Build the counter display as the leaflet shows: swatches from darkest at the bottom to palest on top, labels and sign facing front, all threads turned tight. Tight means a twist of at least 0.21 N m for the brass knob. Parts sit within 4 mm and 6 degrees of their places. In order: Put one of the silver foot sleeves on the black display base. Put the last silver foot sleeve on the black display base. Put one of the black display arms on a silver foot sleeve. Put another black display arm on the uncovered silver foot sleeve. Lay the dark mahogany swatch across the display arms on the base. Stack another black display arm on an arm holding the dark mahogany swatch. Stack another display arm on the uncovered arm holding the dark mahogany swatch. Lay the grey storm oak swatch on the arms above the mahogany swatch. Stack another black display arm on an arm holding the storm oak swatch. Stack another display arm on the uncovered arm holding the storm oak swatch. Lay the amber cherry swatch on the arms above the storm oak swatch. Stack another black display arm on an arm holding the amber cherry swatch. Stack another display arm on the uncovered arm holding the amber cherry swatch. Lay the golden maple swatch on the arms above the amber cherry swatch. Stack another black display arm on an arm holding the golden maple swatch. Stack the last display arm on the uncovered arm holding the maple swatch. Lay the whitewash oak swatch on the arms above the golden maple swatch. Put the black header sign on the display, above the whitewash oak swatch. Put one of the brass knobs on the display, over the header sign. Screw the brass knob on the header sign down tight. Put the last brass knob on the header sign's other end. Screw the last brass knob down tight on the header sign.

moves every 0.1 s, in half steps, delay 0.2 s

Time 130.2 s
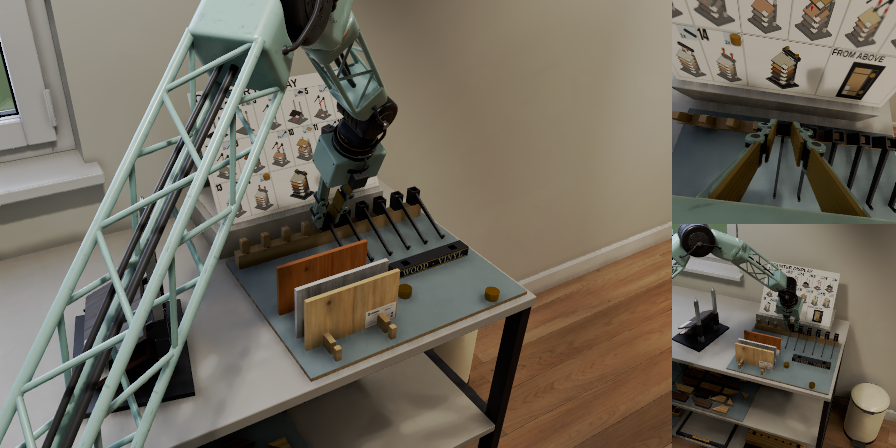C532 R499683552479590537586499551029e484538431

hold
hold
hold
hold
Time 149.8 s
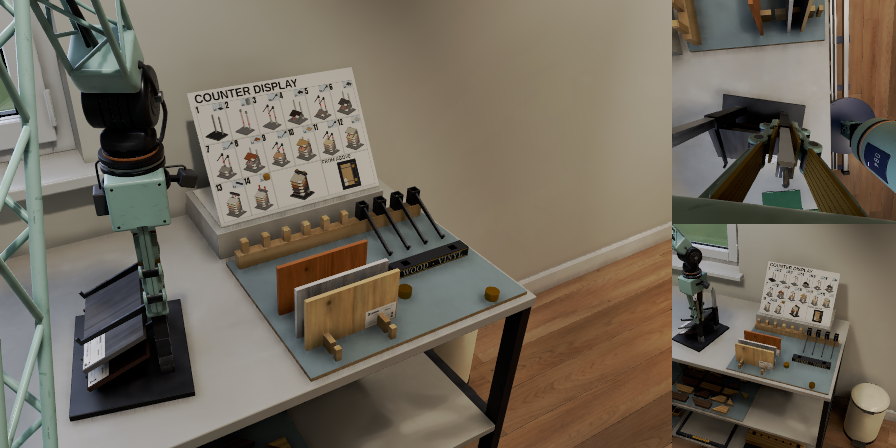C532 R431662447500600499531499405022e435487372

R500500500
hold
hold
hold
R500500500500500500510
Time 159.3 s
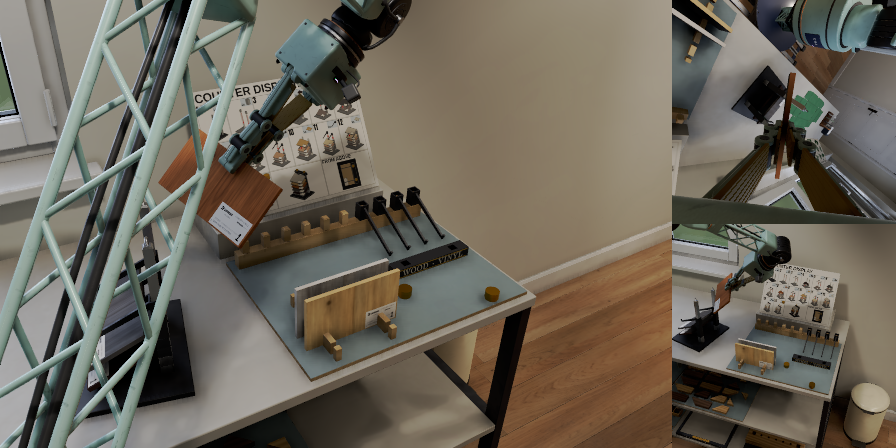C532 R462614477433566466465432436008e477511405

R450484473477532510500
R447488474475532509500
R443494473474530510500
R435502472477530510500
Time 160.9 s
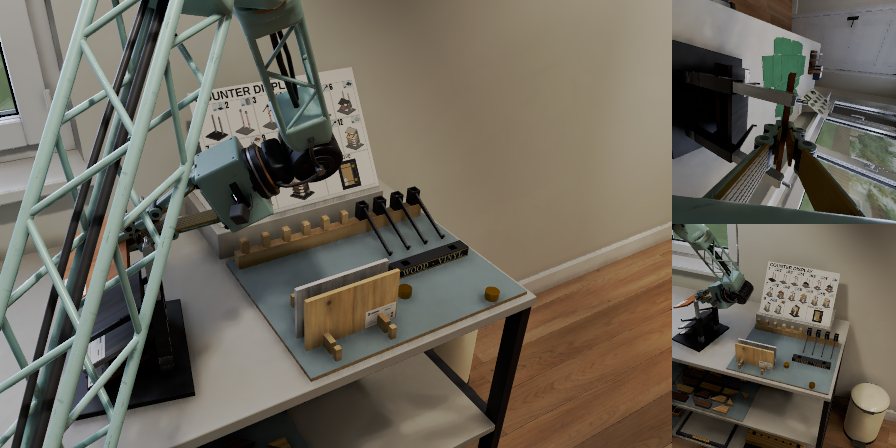C532 R418645460411543485458410486008e471512409

R507532501
R504520501
hold
hold
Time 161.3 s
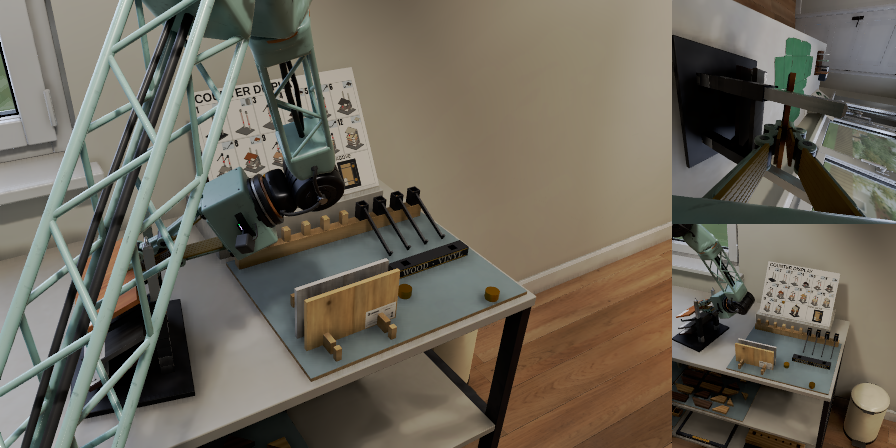C532 R419657460412544485457411486008e474518416

hold
hold
hold
R501508498
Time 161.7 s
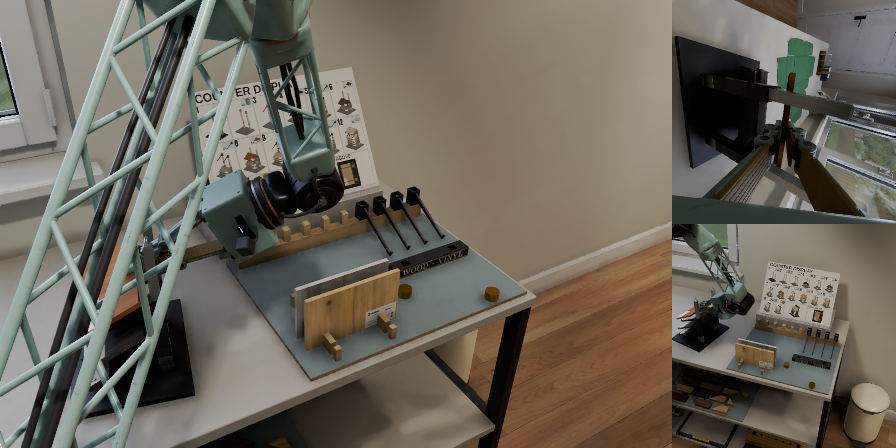C532 R420658461412545485457411486008e474519416

R503518500499500504500
R503524500
R503524500
R498520499
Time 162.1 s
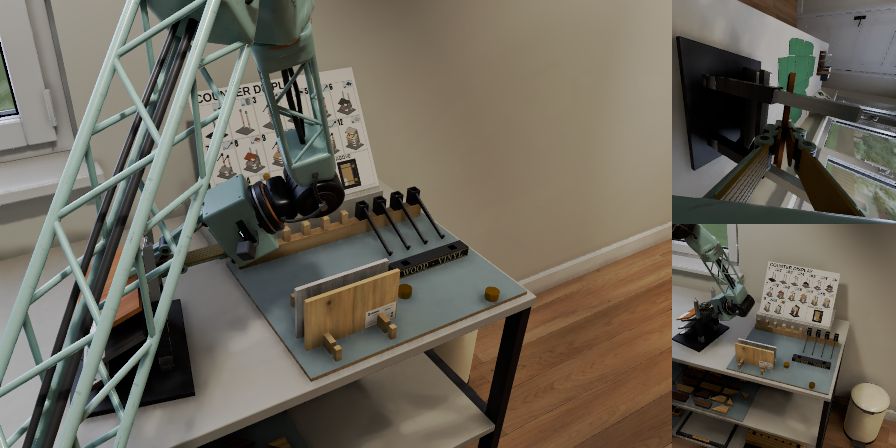C532 R420661460412544485458410486008e475520417

R497516500
R498508499
hold
R500502500
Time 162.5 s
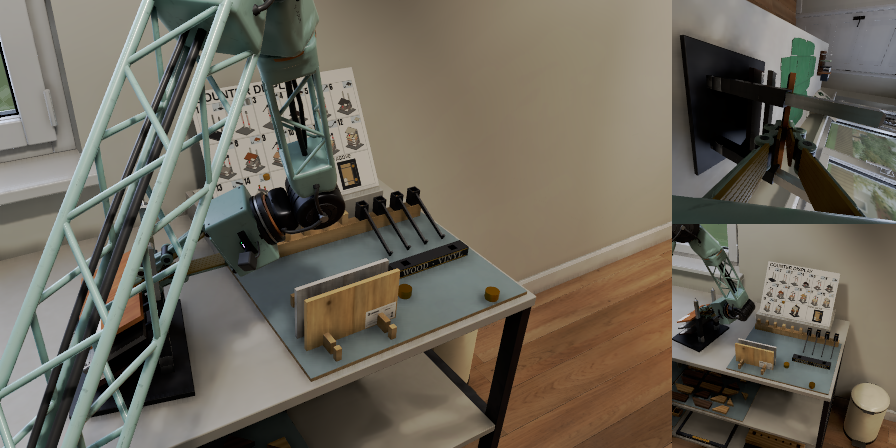C532 R420665460411543484458410486008e477524421

hold
R500500500
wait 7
R500500500500500500510
R500500500500500500509
hold
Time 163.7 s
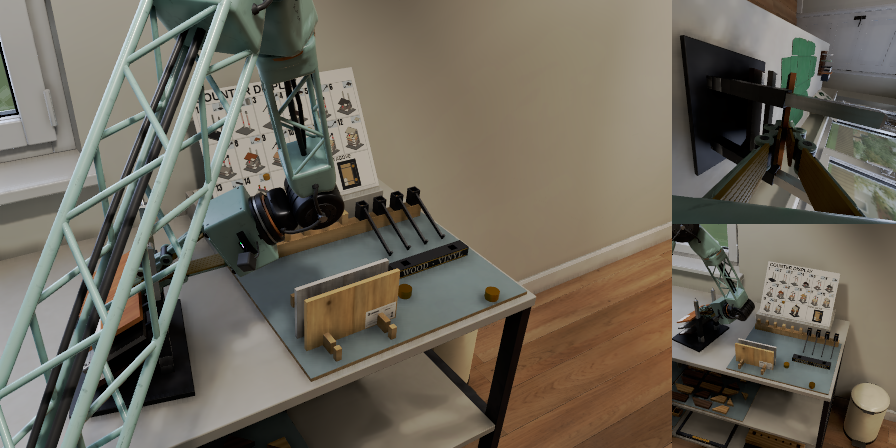C532 R420665460411544485458410486008e476523421

hold
hold
hold
R520490503
R541482509
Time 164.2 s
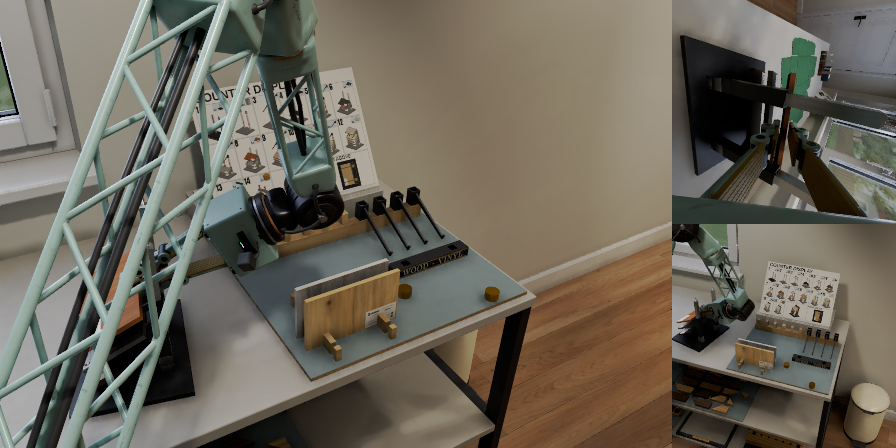C532 R420665460411544485458410486018e476523421

R553478513508500499500
R546484519520498498500
R547488527528494497500
R550494537535492494500
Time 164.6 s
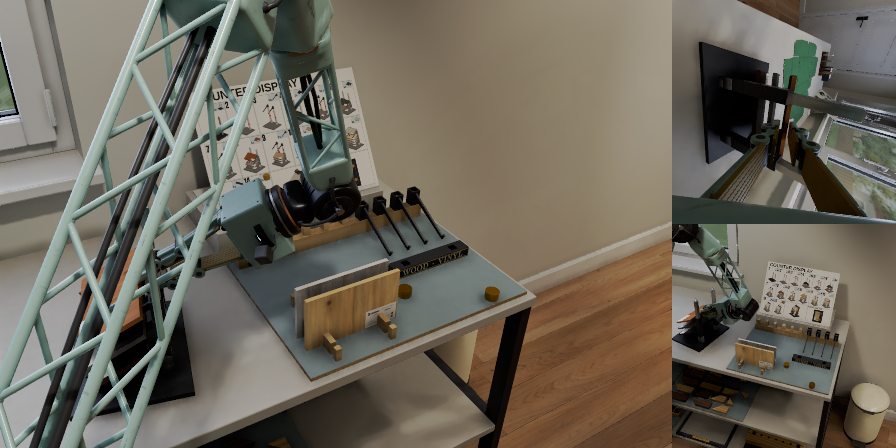C532 R428661462412545486457411483018e480522418

R549498541539488492500
R548498540541488494500
R545502540539486492500
R543500539540486491500
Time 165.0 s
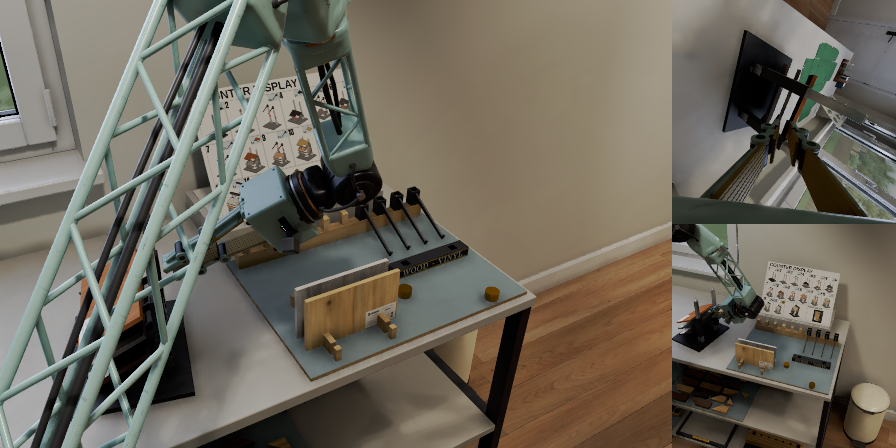C532 R438660469414551492456421458018e483520414

R539500538540484491500
R540502539540484491503
R539504538539484490500
R537502537537482488500
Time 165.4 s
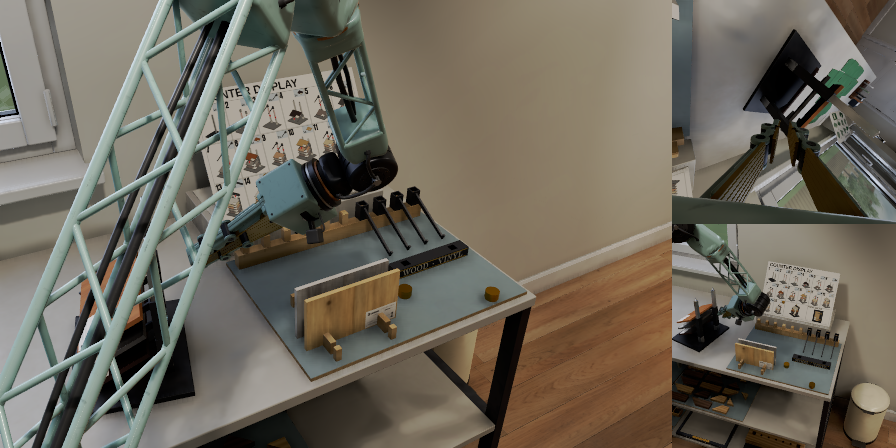C532 R447660477418557498459438433018e485519412

R536502536537482488500
R534504537537482488500
R534502534537480488500
R534504537537480488500
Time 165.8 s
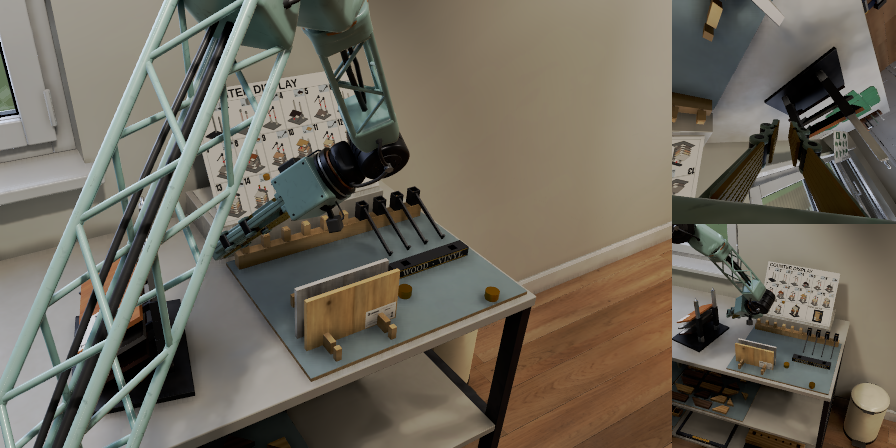C532 R455661485422563503466462414021e487519412

R534504534535480487503
R533504533535480487500
R531502535534478486500
R533502533534478486500
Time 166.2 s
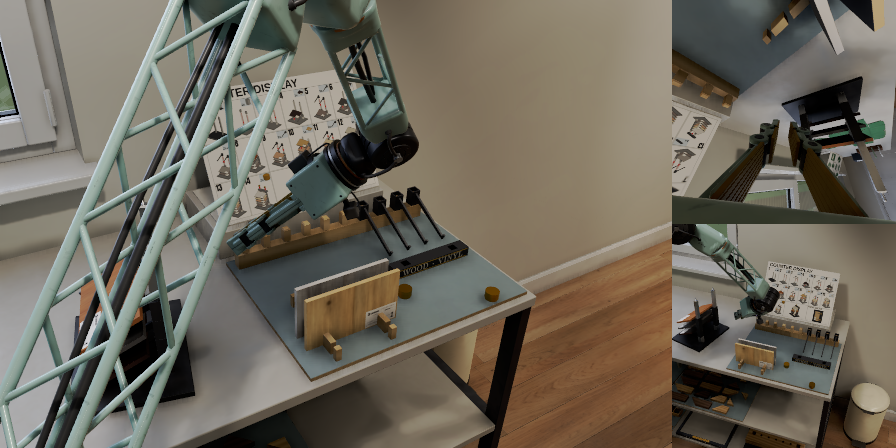C532 R462662492427568508478488403022e488520412

R533504533534478486500
R533504533534476486500
R533504533532476485500
R533502533532476485503
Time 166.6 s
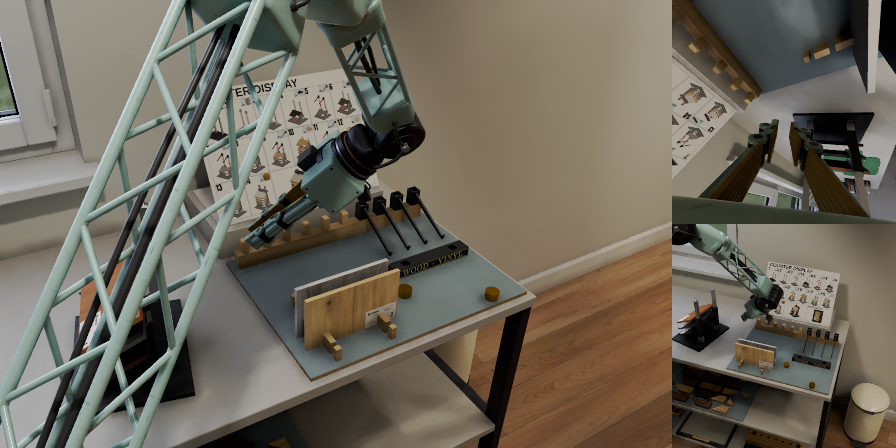C532 R469662499432572512496513401024e489520412

R533502533532476485500
R533504533531476483504
R531504532531476483500
R531502532531474483500
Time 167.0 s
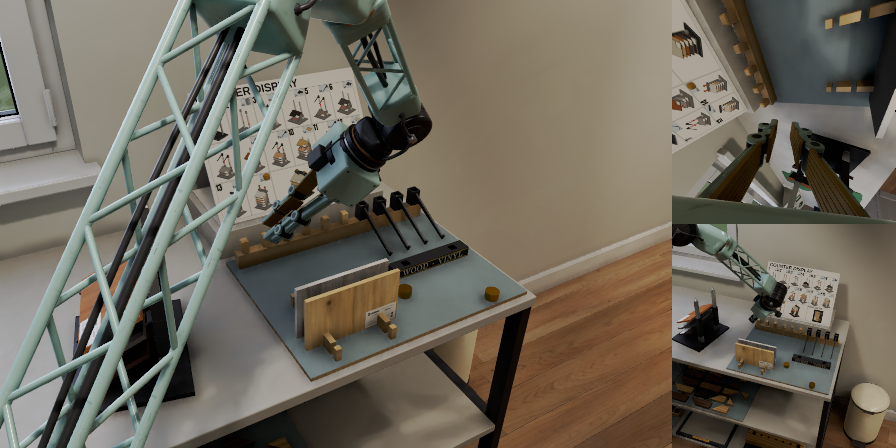C532 R476663506437576516517534408028e490521412

R533504533529474482500
R531504535529474482500
R533502533529474482500
R533504533529474482503
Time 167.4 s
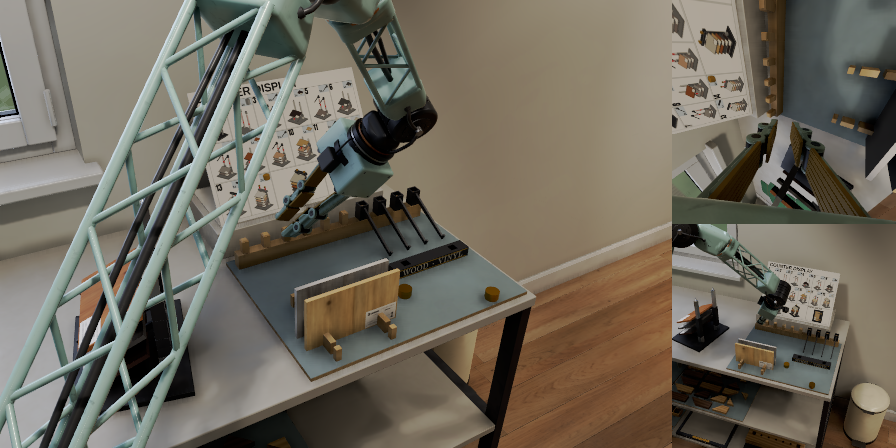C532 R483663512442579521539549422028e490522413

R533502533528474481503
R533504536528474481500
R533502536526472480500
R534502534526472480500
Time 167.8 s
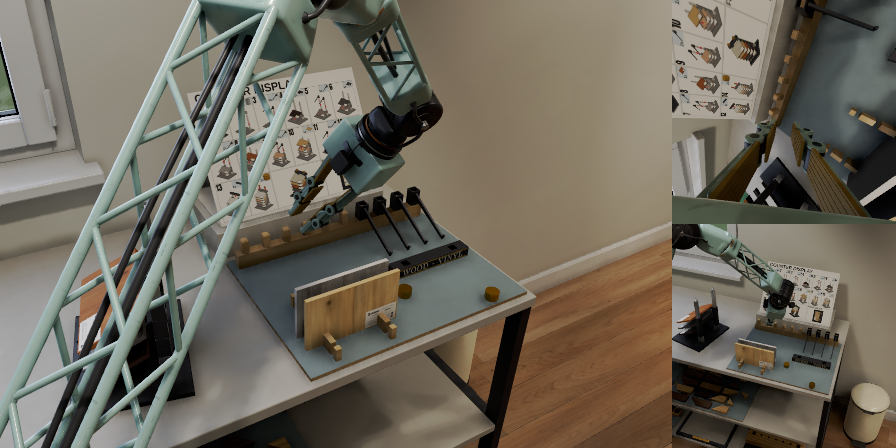C532 R490664519447581525559556443031e491523414

R533504536526472480500
R536504536526472480500
R534504537524472478500
R534502537524472478500
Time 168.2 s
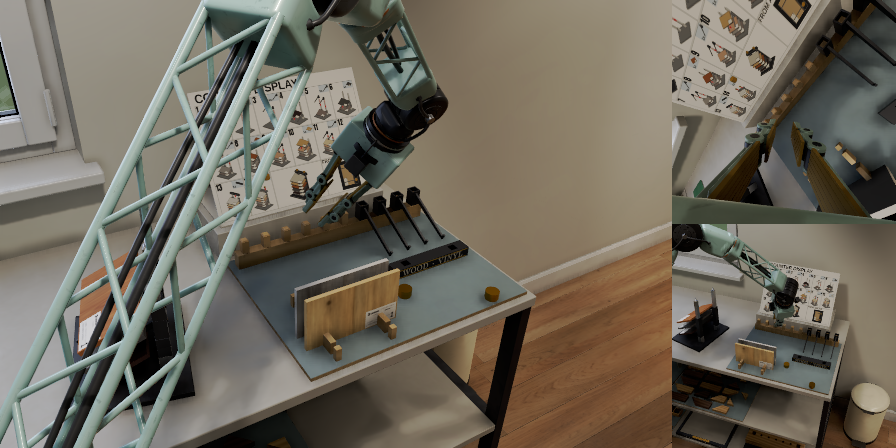C532 R497665527453583529577555468031e493526416

R536504538524472478500
R538506540524474478500
R538506540523474477500
R536506541523472477500
